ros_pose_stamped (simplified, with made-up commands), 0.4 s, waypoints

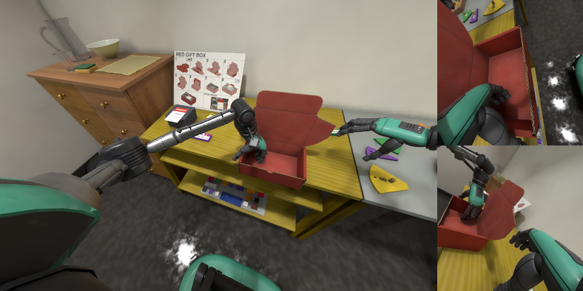R 602 -222 851, 19 35 -92, 44 80 40, 89, tips 15 -5 124, 21 99 125, 4 98 125, -12 99 122, -28 99 105. L 514 89 755, -17 32 -93, -46 81 36, 88, tips 15 5 124, 21 -98 125, 4 -98 125, -13 -99 121, -28 -98 105. Base. Camera 168 32 1222, 60 30 -74, 37 -92 -8
right_pose: {position: {x: 0.6021, y: -0.2216, z: 0.8509}, orientation: {x: 0.245, y: 0.948, z: 0.200, w: 0.050}}
right_gripper: {position: 0.0885}
right_thumb: {thumb_x: 0.0148, thumb_y: -0.0049, thumb_z: 0.1244}
right_index: {index_x: 0.0212, index_y: 0.0987, index_z: 0.1252}
right_middle: {middle_x: 0.0036, middle_y: 0.0984, middle_z: 0.1252}
right_ring: {ring_x: -0.0124, ring_y: 0.0987, ring_z: 0.1217}
right_little: {little_x: -0.0281, little_y: 0.0989, little_z: 0.1052}
left_pose: {position: {x: 0.5143, y: 0.0893, z: 0.7551}, orientation: {x: 0.249, y: -0.951, z: -0.179, w: 0.043}}
left_gripper: {position: 0.0883}
left_thumb: {thumb_x: 0.0148, thumb_y: 0.0052, thumb_z: 0.1245}
left_index: {index_x: 0.0212, index_y: -0.0982, index_z: 0.1252}
left_middle: {middle_x: 0.0035, middle_y: -0.0980, middle_z: 0.1251}
left_ring: {ring_x: -0.0127, ring_y: -0.0987, ring_z: 0.1213}
left_little: {little_x: -0.0275, little_y: -0.0985, little_z: 0.1052}
base: {forward: 0.0000, left: 0.0000, turn_left: 0.000}

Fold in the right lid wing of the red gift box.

right_pose: {position: {x: 0.5859, y: -0.1833, z: 0.8446}, orientation: {x: 0.268, y: 0.931, z: 0.237, w: 0.070}}
right_gripper: {position: 0.0884}
right_thumb: {thumb_x: 0.0148, thumb_y: -0.0045, thumb_z: 0.1243}
right_ring: {ring_x: -0.0124, ring_y: 0.0988, ring_z: 0.1217}
right_little: {little_x: -0.0282, little_y: 0.0991, little_z: 0.1055}
left_pose: {position: {x: 0.5116, y: 0.0939, z: 0.7447}, orientation: {x: 0.248, y: -0.947, z: -0.198, w: 0.051}}
left_gripper: {position: 0.0897}
left_thumb: {thumb_x: 0.0150, thumb_y: 0.0042, thumb_z: 0.1245}
left_index: {index_x: 0.0197, index_y: -0.0988, index_z: 0.1250}
left_middle: {middle_x: 0.0055, middle_y: -0.1010, middle_z: 0.1261}
left_ring: {ring_x: -0.0126, ring_y: -0.0982, ring_z: 0.1214}
base: {forward: 0.0000, left: -0.0001, turn_left: -0.001}
